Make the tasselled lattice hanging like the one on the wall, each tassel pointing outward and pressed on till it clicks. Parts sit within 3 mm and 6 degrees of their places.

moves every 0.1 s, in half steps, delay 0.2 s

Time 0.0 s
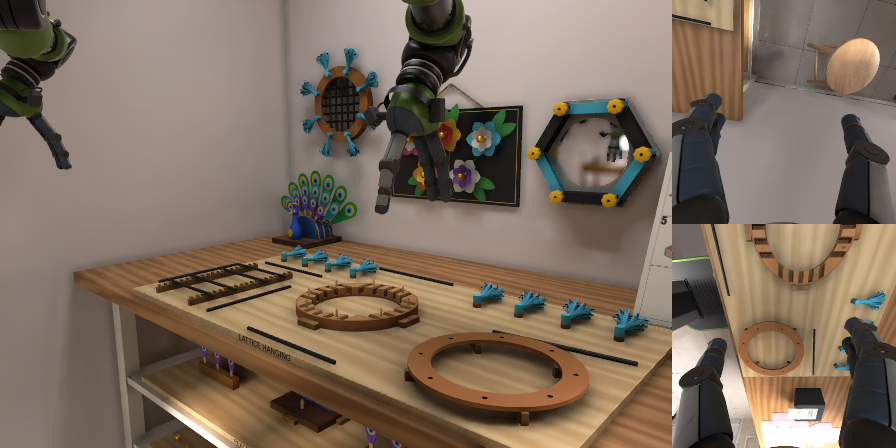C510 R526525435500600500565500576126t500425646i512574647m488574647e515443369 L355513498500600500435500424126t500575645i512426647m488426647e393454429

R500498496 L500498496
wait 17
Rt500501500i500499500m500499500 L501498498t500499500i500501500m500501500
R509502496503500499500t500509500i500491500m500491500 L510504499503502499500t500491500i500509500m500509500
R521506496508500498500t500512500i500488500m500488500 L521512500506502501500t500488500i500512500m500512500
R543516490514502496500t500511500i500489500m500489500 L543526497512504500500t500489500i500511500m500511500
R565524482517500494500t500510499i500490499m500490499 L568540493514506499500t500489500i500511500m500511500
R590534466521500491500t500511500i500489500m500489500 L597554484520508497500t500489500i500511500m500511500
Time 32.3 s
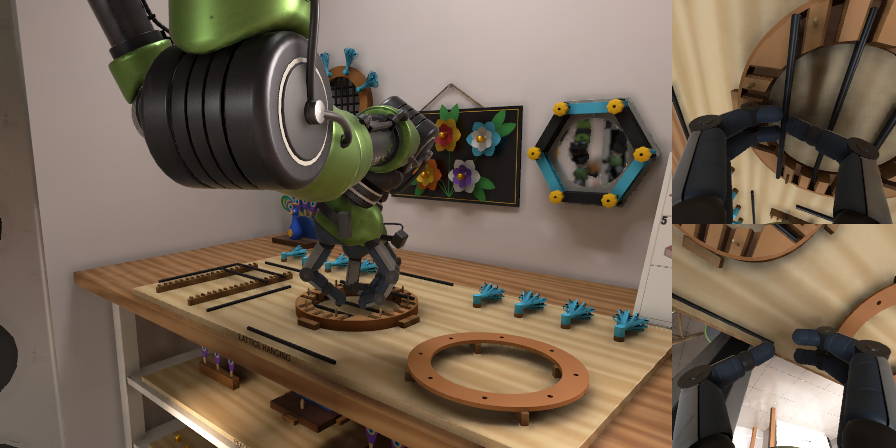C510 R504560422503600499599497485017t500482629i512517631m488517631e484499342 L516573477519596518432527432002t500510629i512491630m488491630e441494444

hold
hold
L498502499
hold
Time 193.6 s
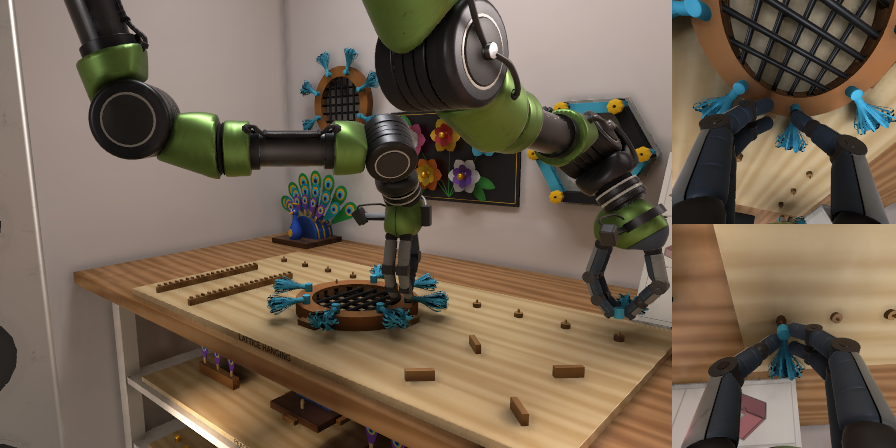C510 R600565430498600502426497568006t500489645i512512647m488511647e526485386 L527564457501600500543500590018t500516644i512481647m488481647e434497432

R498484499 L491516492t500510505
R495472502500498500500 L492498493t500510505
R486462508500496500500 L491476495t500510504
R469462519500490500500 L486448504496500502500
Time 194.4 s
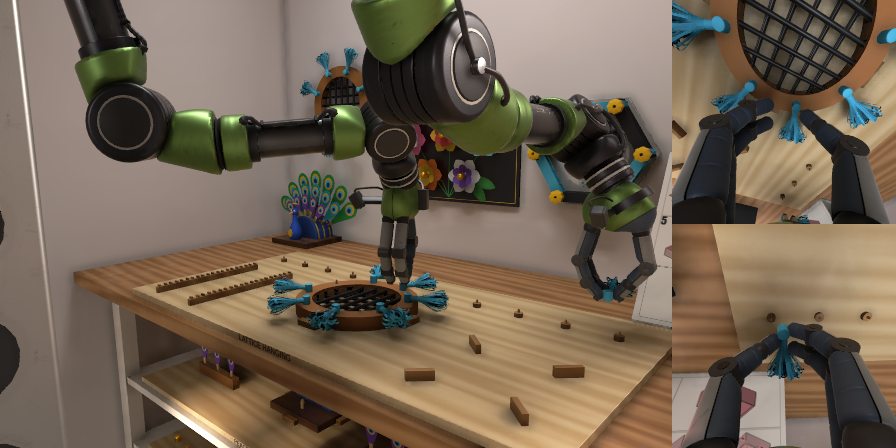C510 R595559434497600502422497563006t500488645i512512647m488511647e522488384 L524555457499600498542502591029t500527648i512481647m488481647e431497432

R361498582502454501500 L385464582496492502500
R357500587502454501500 L370482592496490502500
R356500588500452500500 L364492598496490502500t500499500
R354500587500452500500 L361496598496488502500
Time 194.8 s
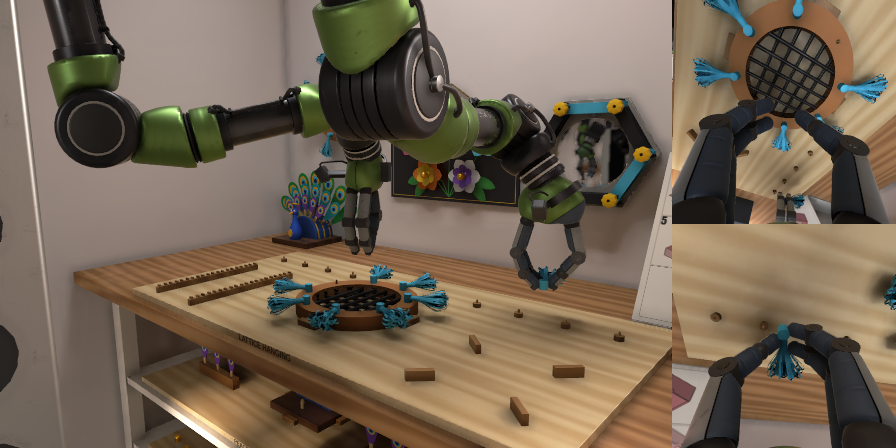C510 R575558446497600501410497544006t500488645i512512647m488511647e512492383 L509547468499600496538504592023t500521646i512481647m488481647e421499433

R354498587500452500500 L361498598498488503500
R355500586502452501500 L361498596499490502500
R357500587502454501500 L361500596499490502500
R357500587502452501500 L363500595499490502500
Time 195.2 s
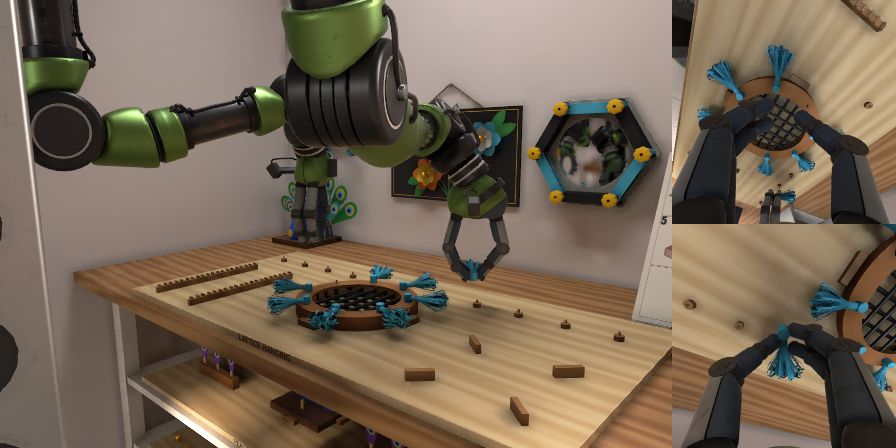C510 R551558460497600500402497519006t500488645i512512647m488511647e503493384 L487546484498600493532507594022t500520646i512481647m488481647e408500429

R355498586501452503500 L369500593498490503500
R354498587501452503500 L381500584498490503500
R357498587501454503500 L399500572499492502500
R363500583502456501500 L425498552499494502500
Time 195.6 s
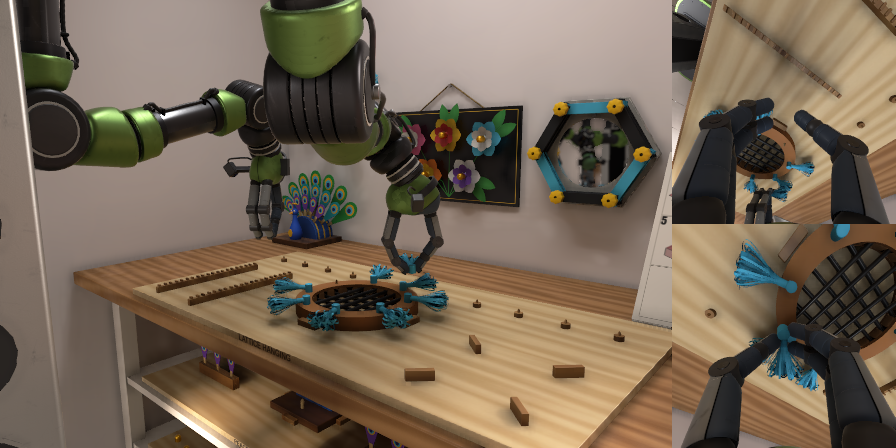C510 R528558474497600499400497492006t500488645i512512647m488511647e496492388 L465546499498600491527509596022t500520646i512481647m488481647e404499424

R372500575502458501500 L449498533
R394502562502464501500 L472498516
R416506547500472500500
R446514531502482501500
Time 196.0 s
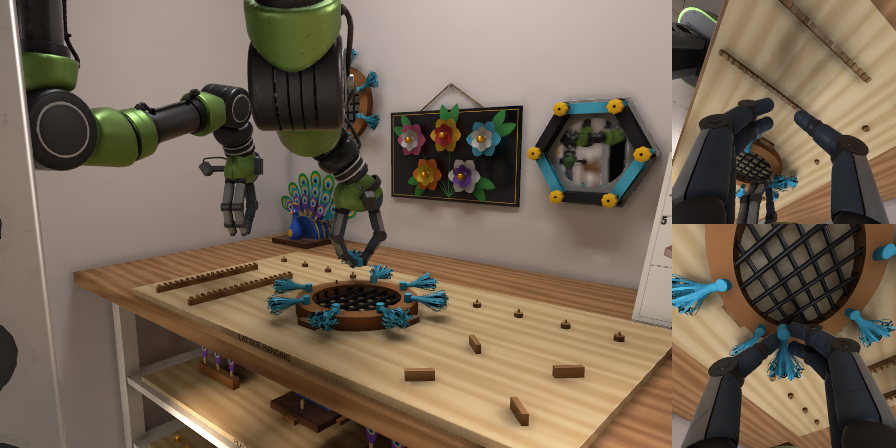C510 R506558488497600499405497468006t500488645i512512647m488511647e490489396 L453546508498599490524510597022t500520646i512481647m488481647e406499423

R470524517502490501500
R485524506
R495520502
R498512499
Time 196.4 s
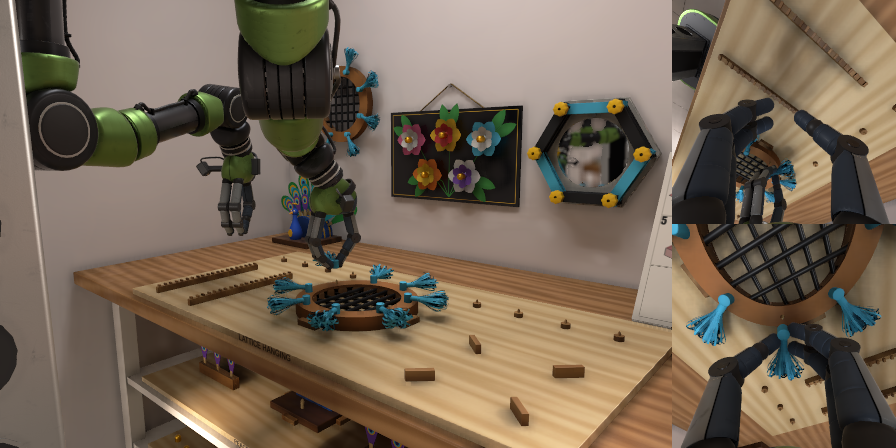C510 R497561493497600498409497458006t500488645i512512647m488511647e486485402 L452546509497599490524510597022t500520646i512481647m488481647e406499423

hold
hold
hold
hold
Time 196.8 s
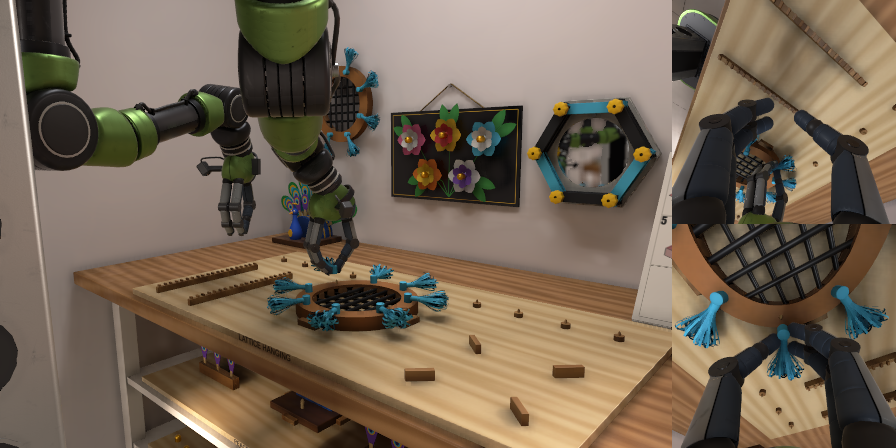C510 R497563494497600499409497458006t500488645i512512647m488511647e486485403 L452546509497599490524510597022t500520646i512481647m488481647e406499423

hold
R500500496
R503500495 L501498498
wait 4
R501500494
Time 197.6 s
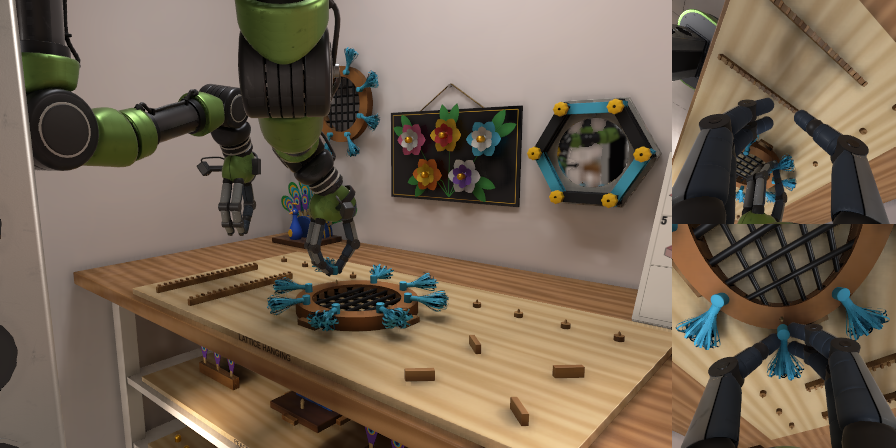C510 R497563493497600499409497458006t500488645i512512647m488511647e486485403 L452546509497599490524510597022t500520646i512481647m488481647e406499423

R502502492
R506504490498500499500
R507504488
R505508491
R502510492
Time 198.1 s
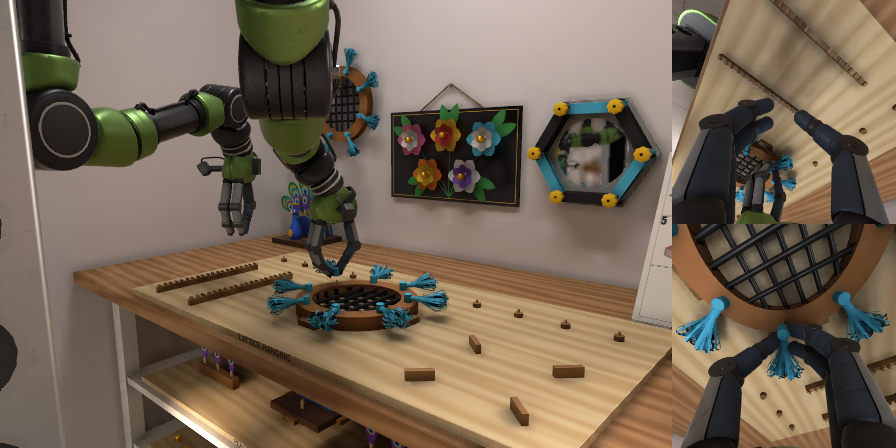C510 R498564493497600498409497458006t500488645i512512647m488511647e486485402 L452546509497599490524510597022t500520646i512481647m488481647e406499423

R500512496
R499510497
R500508500
hold
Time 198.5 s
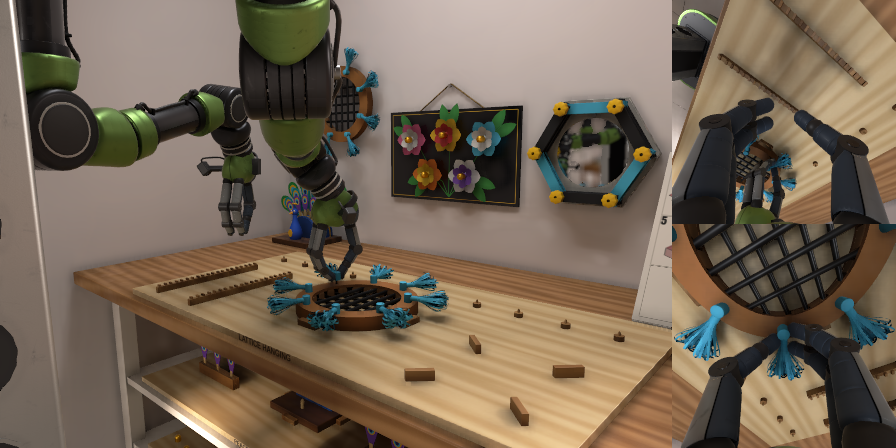C510 R498566492497600498409497458006t500488645i512512647m488511646e487485402 L452546509497599490524510597022t500520646i512481647m488481647e406499423

hold
hold
hold
Rt500504498i500495498m500496498
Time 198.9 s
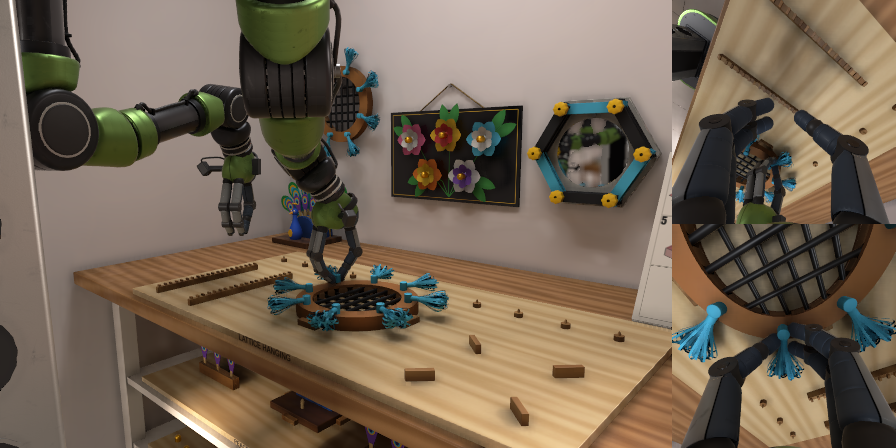C510 R498567492497600498409497458006t500488645i512512647m488511646e487485403 L452546509497599490524510597022t500520646i512481647m488481647e406499423

R499500497t500499500i500499500m500499500
Rt500499500i500502500m500502500
Rt500498500i500503500m500503500
R500498496t500497500i500504500m500504500
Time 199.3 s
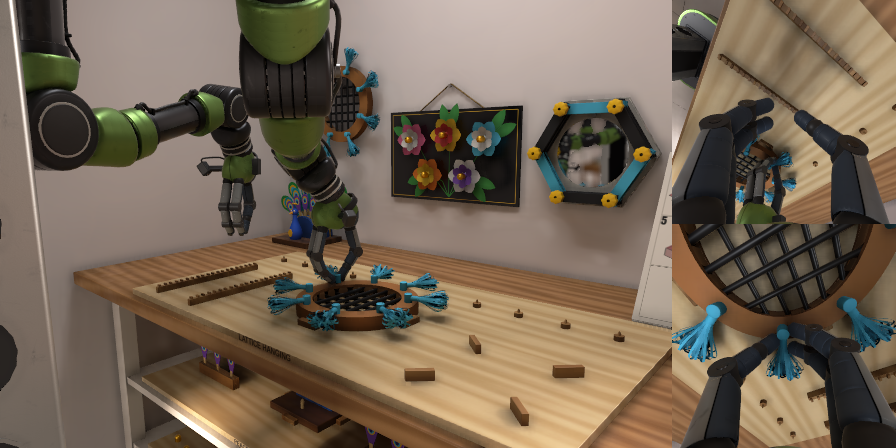C510 R498567492497600498409497458008t500487645i512513647m488511647e487485403 L452546509497599490524510597022t500520646i512481647m488481647e406499423

R500494496t500493500i500506500m500506500
R500488496t500492500i500504500
R501480498t500495500m500504500
R501476498t500499500
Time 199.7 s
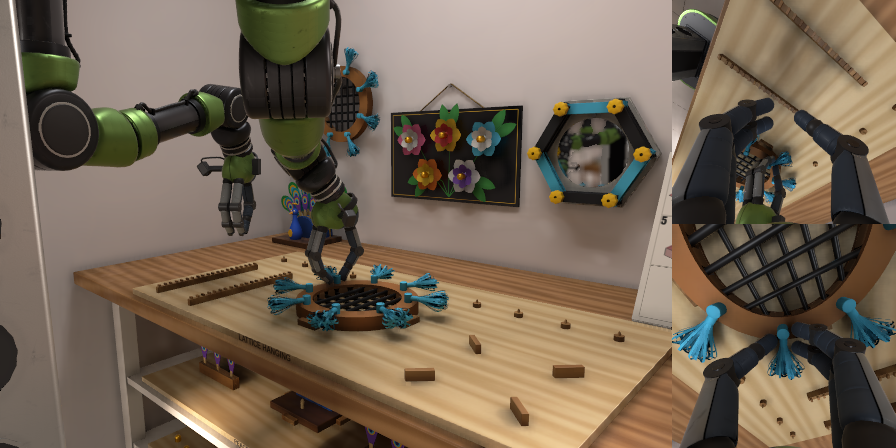C510 R498566492497600498409497458017t500482645i512518647m488516647e487485403 L452546509497599490524510597022t500520646i512481647m488481647e406499423

R499474497
R497478494
R493484492
R488492484
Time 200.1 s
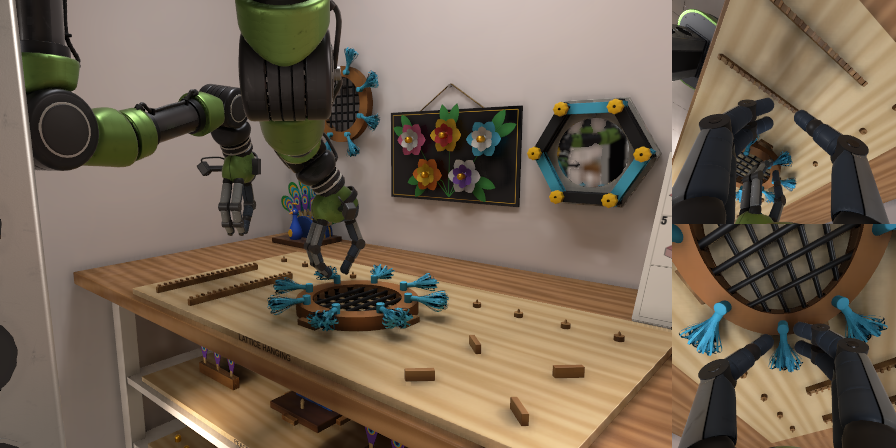C510 R498563492497600498409497458022t500480645i512519647m488519647e487486401 L452546509497599490524510597022t500520646i512481647m488481647e406499423

R483498477
R484504475
R487506479
R490506485
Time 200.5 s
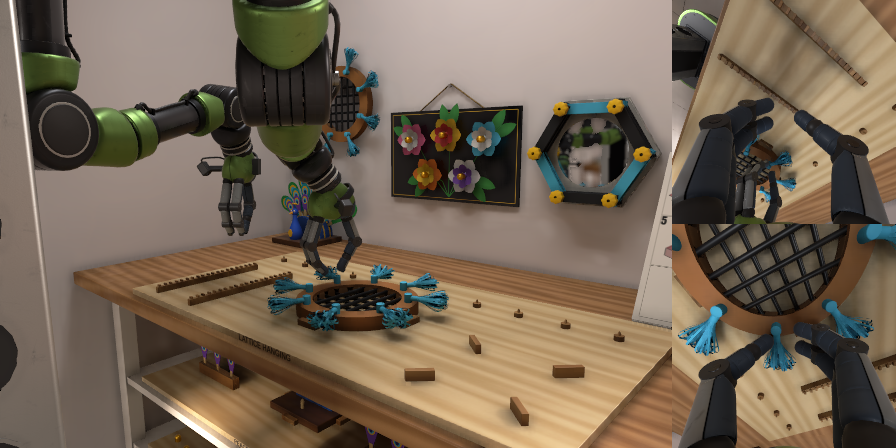C510 R496562489497600498409497458022t500480645i512519647m488519647e486487399 L452546509497599490524510597022t500520646i512481647m488481647e406499423

hold
hold
hold
R500506496
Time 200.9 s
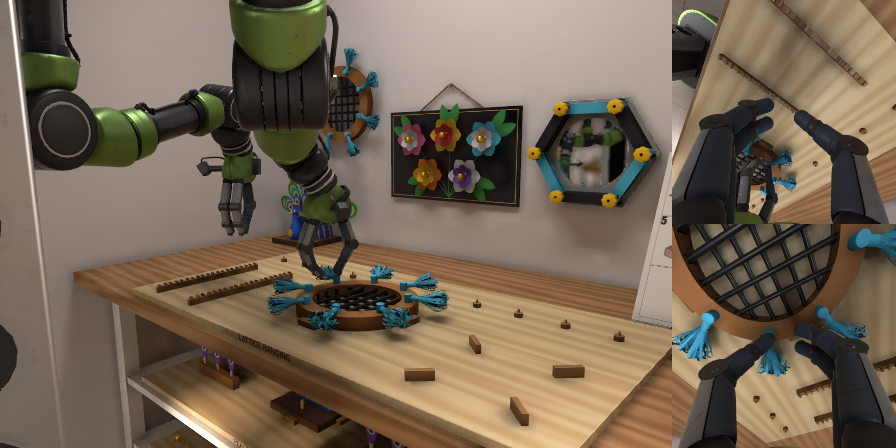C510 R495563488497600498409497458023t500479645i512519647m488519647e486489397 L452546509497599490524510597022t500520646i512481647m488481647e406499423

R500510496
R500518496
R498524495
R498528495t500500501
R497532494
R497532494t500499502
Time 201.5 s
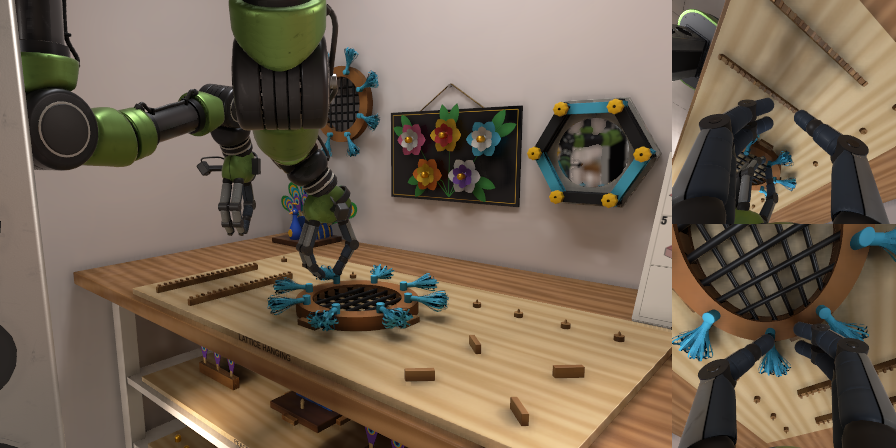C510 R495563488498600499409498458021t500480644i512519647m488519647e486488397 L452546508497600490524510597022t500520646i512481647m488481647e406499423

R495534493
Rt500497503 L500500500
Rt500496504
hold
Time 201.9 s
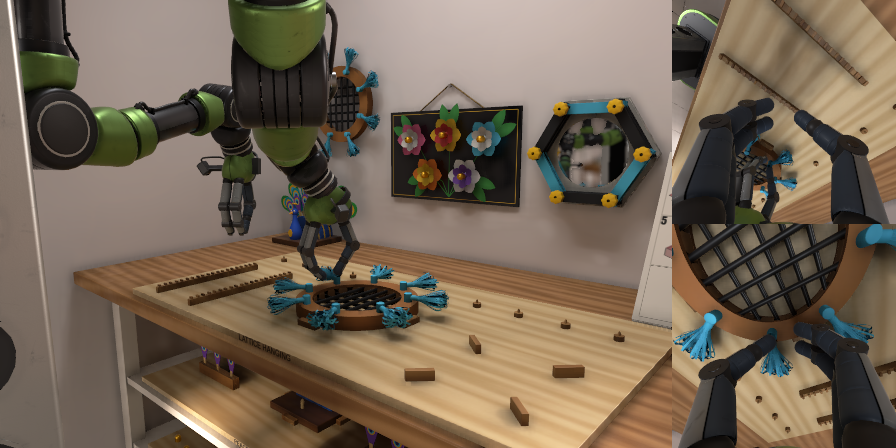C510 R496564488499600500409499458019t500483643i512519647m488519647e486488397 L452546508497600491524510597022t500520646i512481647m488481647e406499423

Rt500495504
R493526492t500494504
R493518492t500493505
R493498492
R496476491t500493504
R504450484
